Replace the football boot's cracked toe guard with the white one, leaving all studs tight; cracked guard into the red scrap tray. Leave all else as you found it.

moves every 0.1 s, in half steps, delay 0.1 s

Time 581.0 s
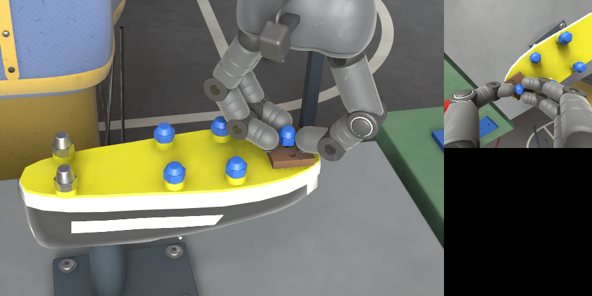C538 R520597381500600500411500546010t500483658i515515660m485515660e416464396

Rt500498500i500495500m500495500
Ri500500501m500495500
R500498503500498500500t500501500i500500499m500499500
R502498501t500504499i500499499m500499499
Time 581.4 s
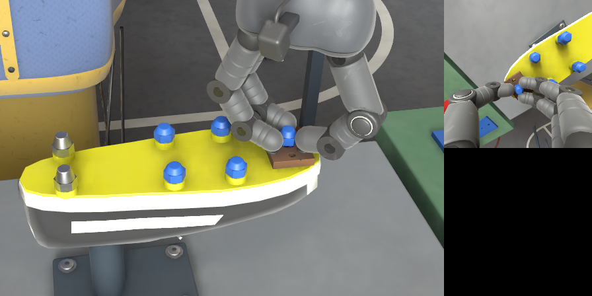C538 R520597381500600500411500546006t500482658i515511660m485511661e416464396

R502498501500496500500t500505498i500497498m500498498
R502498501500496500500t500502499i500498499
Rt500499500i500499500m500499500
Rt500498500i500501500m500501500
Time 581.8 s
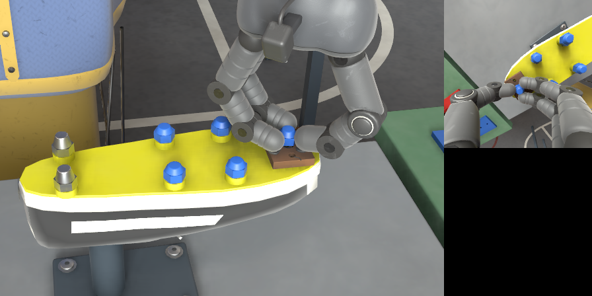C538 R521597381500600500410500544005t500484658i515512660m485511661e416464396

R499498502t500496500i500503500m500502500
Rt500496500i500504500m500503500
Rt500495500i500505500m500505500
Ri500507500m500510500
Rm500510499
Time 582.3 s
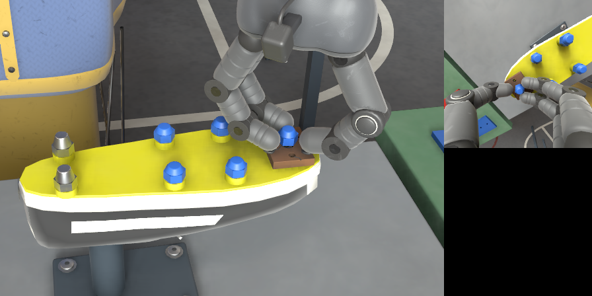C538 R521597381500600500410500544016t500478658i515517660m485517661e416464396

Rm500505500
Rm500501500
Rm500498500
hold
R500498503500502500500
R500496503500504500500t500504500i500496500m500496500e505500504
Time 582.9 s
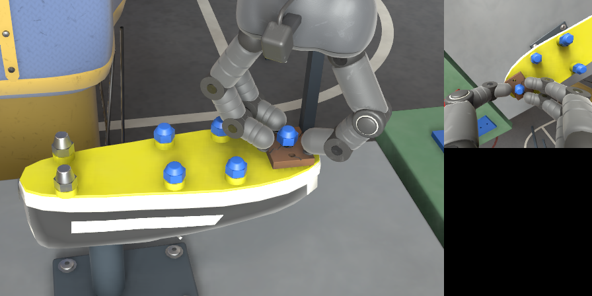C538 R521597381500600500410500544021t500477658i515521660m485521660e416464396

Rt500505500i500495500m500495500
Ri500495500m500495500
Rt500503500i500495500m500495500
Rt500503500i500495500m500495500
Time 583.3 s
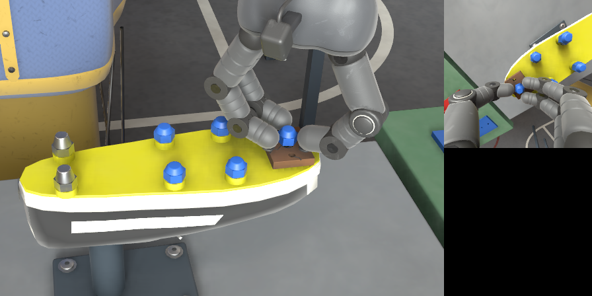C538 R521597381500600500411500545012t500482658i515516660m485516660e417463397

Rt500503500i500495500m500495500
Rt500504500i500495500m500495500
Rt500499500i500500499m500495500
Rt500500499i500499499m500499499
R499500502500498500500t500502498i500498498m500499498
Rt500504498i500496499m500498498
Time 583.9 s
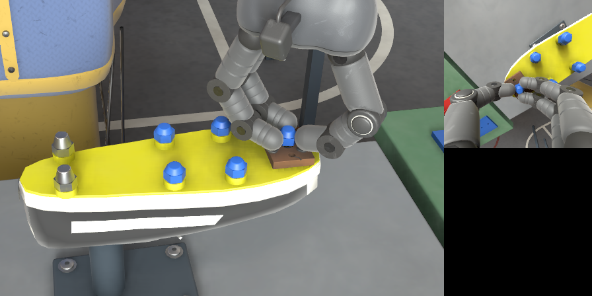C538 R521597381500600500411500545006t500484658i515512660m485511661e417463397

R500498503500496500500t500503499i500498499m500498499
Rt500501500i500499500m500499500
Rt500498500i500502500m500501500
Rt500497500i500503500m500502500
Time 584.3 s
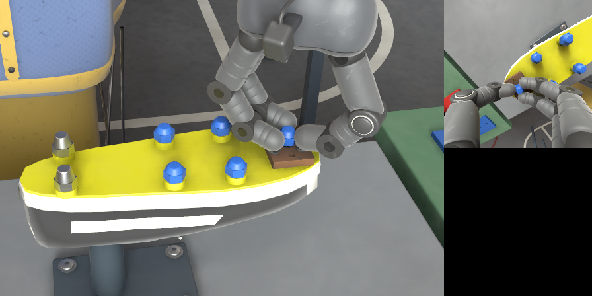C538 R521597381500600500410500543004t500485658i515511660m485511660e417463397

Rt500496500i500505500m500504500
Rt500495500i500505500m500505500
Ri500507500m500509500
Rm500506500
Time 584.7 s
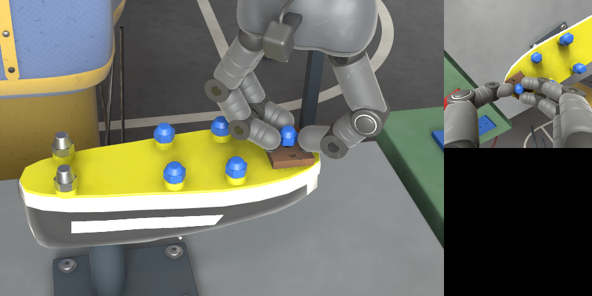C538 R521597381500600500410500543014t500479658i515516660m485515660e417463397

hold
Ri500501500
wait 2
R500498500500504500500
R500498500500506500500t500504501i500496500m500496500
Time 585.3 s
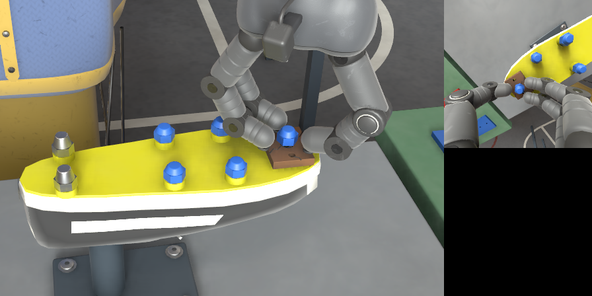C538 R521597381500600500410500543020t500478658i515521660m485520660e417463397

Rt500505501i500495500m500495500
Rt500505500i500495500m500495500
Rt500504500i500495500m500495500
Rt500503500i500495500m500495500
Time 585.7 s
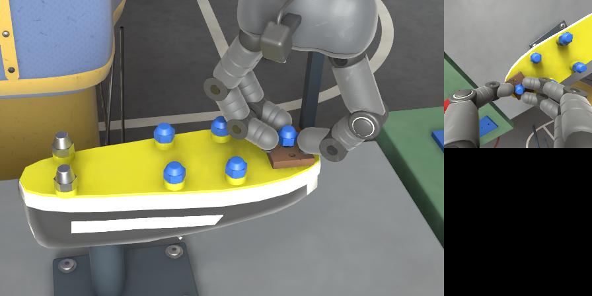C538 R521597380500600500411500545012t500482659i515516660m485516660e417464396

Rt500503500i500495500m500495500
Rt500499500i500495500m500495500
Ri500500499m500494500
Rt500501499i500499499m500499499
R500498500498498499500t500504498i500498499m500498498
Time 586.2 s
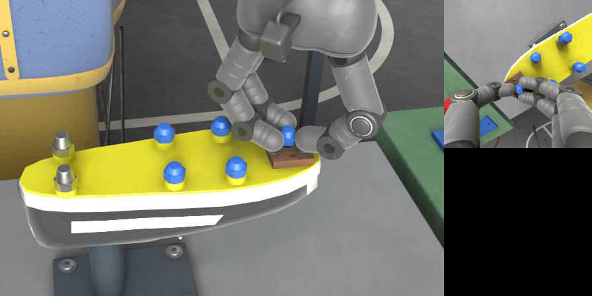C538 R521597381500600500411500545006t500483659i515511661m485511661e416464396

R500498500500496500500t500506497i500496498m500497497
R499498502499496502500t500503498i500498499m500498498
Rt500500499i500500499m500499500
Rt500498501i500502501m500501501
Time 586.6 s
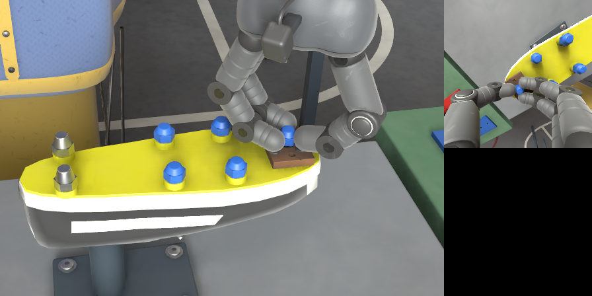C538 R521597381500600500410500544004t500485658i515511660m485511660e417463397

Rt500497501i500503501m500502501
Rt500496500i500504500m500504500
Rt500495500i500505500m500505500
Rt500496500i500507500m500510500
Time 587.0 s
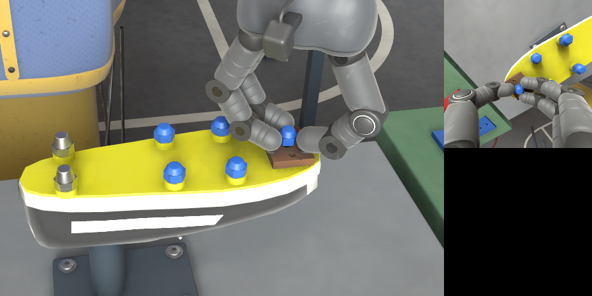C538 R520597380500600500410500543012t500480659i515515660m485515661e417463397

Rm500509499
R500498503m500505499
Rm500500499
hold
hold
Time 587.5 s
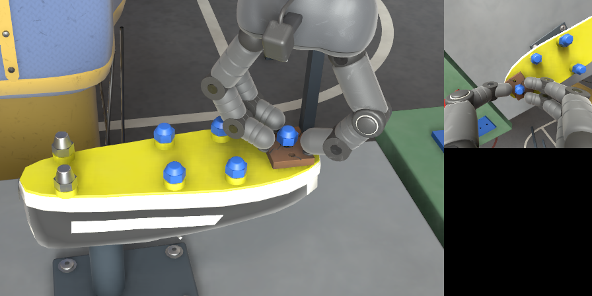C538 R521597380500600500410500543021t500478659i515520660m485521660e417463397

Rm500499500
hold
R500498503500504500500
R500498503500506500500t500505500i500495500m500495501
hold
R500498503t500505500i500495500m500495500
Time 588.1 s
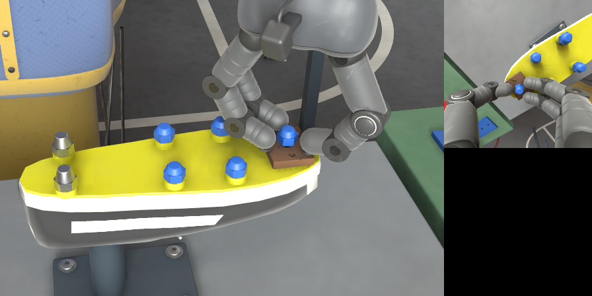C538 R521597381500600500411500546014t500481659i515517660m485518661e417463397

Rt500504500i500495500m500494500
Rt500503500i500495500m500494500
Rt500504500i500495500m500495500
Rt500499499i500500499m500494499
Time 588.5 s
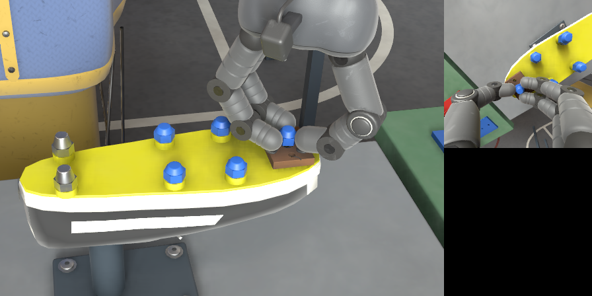C538 R521597381500600500411500546005t500485659i515512661m485512661e417463397

Rt500500499i500499499m500498499
R500498503500498500500t500502498i500497498m500498498
R502498501500496500500t500504498i500496498m500498498
R500498500500496500500
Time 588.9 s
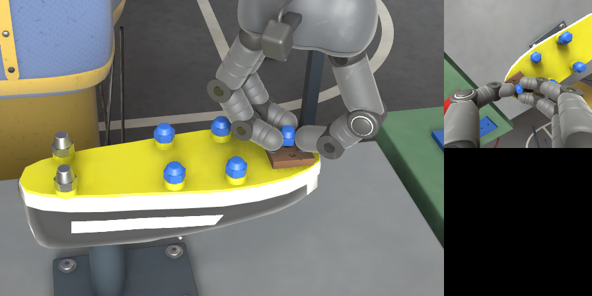C538 R521597381500600500411500545005t500484659i515512660m485511660e417463397

Rt500501499i500499499m500499499
Rt500499500i500501500m500500501
Rt500497500i500502500m500501500
Rt500496500i500503500m500503500
Rt500495500i500504500m500504500
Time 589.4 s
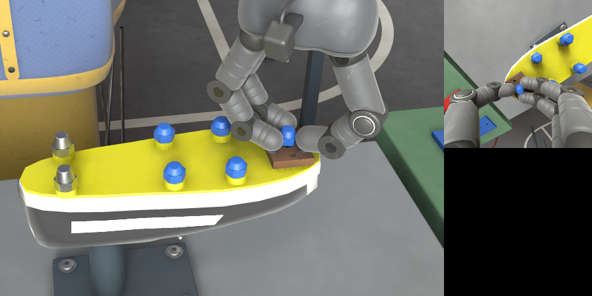C538 R521597381500600500410500544007t500483658i515513660m485512661e417463397

Rt500494500i500508500m500509500
Rt500497500i500506500m500509499
hold
Ri500501500m500502500
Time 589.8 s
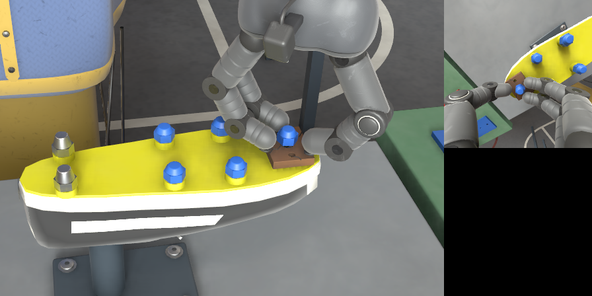C538 R521597380500600500410500544020t500478658i515520660m485521660e417463397

Rm500499500
R500498503
Rm500499500
hold
R500498503
R502498504
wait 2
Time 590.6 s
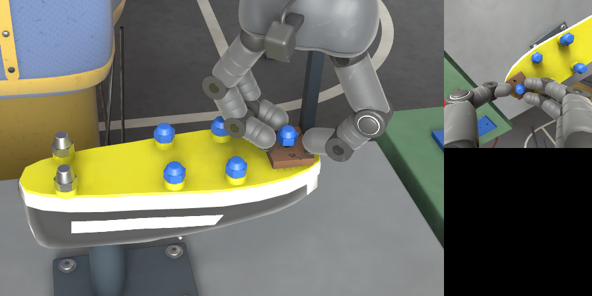C538 R521597381500600500410500544021t500478658i515521660m485521660e417463397

hold
R498498503
R498498503500504500500t500504500i500496500m500496500
Rt500505500i500495500m500495500
R499496502i500495500m500495500
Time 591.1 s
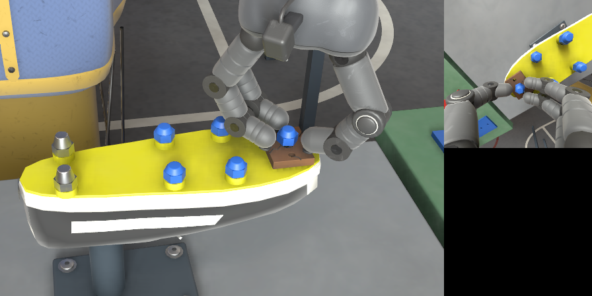C538 R521597381500600500411500545015t500481658i515518660m485518660e417464397

Rt500503500i500495500m500495500
Rt500503500i500495500m500495500
Rt500503500i500495500m500495500
Rt500501500i500500499m500495500
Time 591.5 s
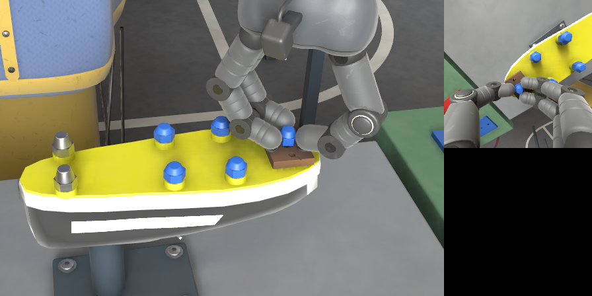C538 R521597381500600500411500545007t500484659i515513660m485513660e417463397

Rt500498500i500501500m500495500
Rt500500499i500499500m500500499
R500500503500498500500t500502499i500496499m500500499
R502498501500496500500t500504498m500499498
Rt500503499i500497499m500498499
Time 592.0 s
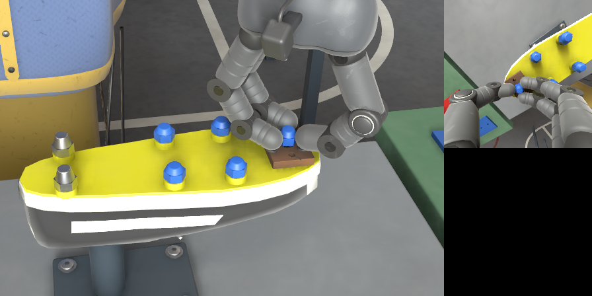C538 R521597381500600500410500544005t500484658i515512660m485511660e417463397

R499498502t500500499i500499500m500499500
Rt500498500i500501500m500501500
Rt500496500i500503500m500503500
Rt500495500i500505500m500504500
Rt500495500i500506500m500505500
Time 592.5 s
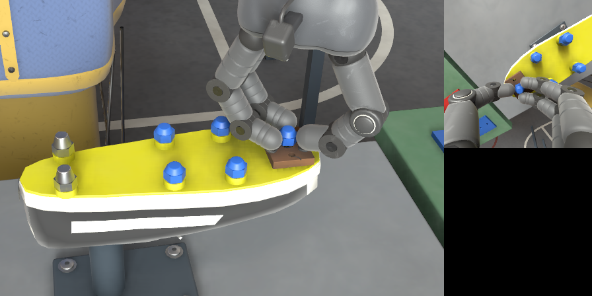C538 R521597381500600500410500544011t500481658i515515660m485513660e417463397

R500498503i500506500m500508501
hold
Rt500500501m500504500
hold
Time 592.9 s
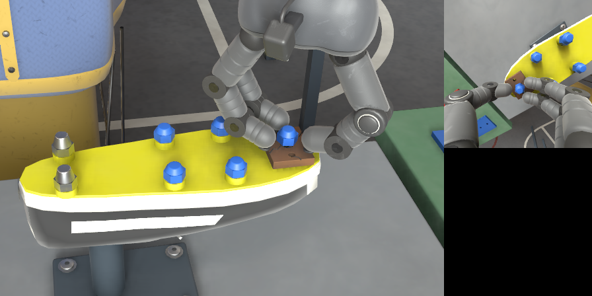C538 R521597381500600500410500544020t500478658i515520660m485520661e417463397

hold
R499498502500502500500
R498498499500504500500t500505500i500495500m500496500
Rt500506500m500495500
Ri500494500m500495500
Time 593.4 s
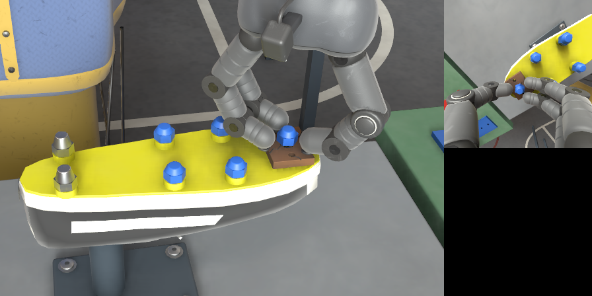C538 R521597380500600500411500545016t500481659i515519661m485518660e417464397

Rt500504500i500494500m500495500
Rt500503500i500494500m500495500
Rt500498500i500494500m500495500
Ri500494499m500495499
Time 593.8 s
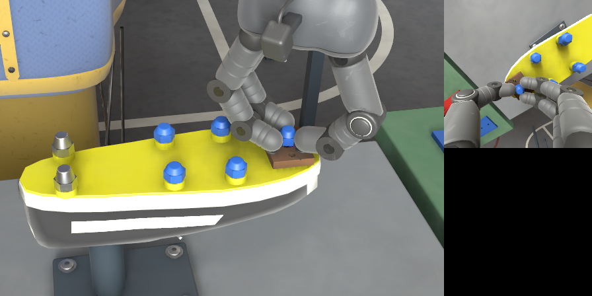C538 R521597380500600500411500545006t500484659i515511661m485513661e417464397

Ri500500499m500494499
Rt500501499i500499499m500499499
R502498501498498499500t500504498i500498498m500498498
Rt500506498i500496498m500497498
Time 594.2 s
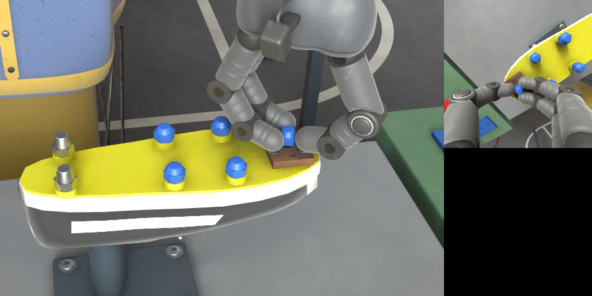C538 R520597381500600500411500545006t500483659i515510660m485512661e417464396

R500498503500496500500t500505498i500495498m500496498
Rt500502499i500499499m500499499
Rt500497500i500506500m500505500
Rt500494500i500510500m500508500
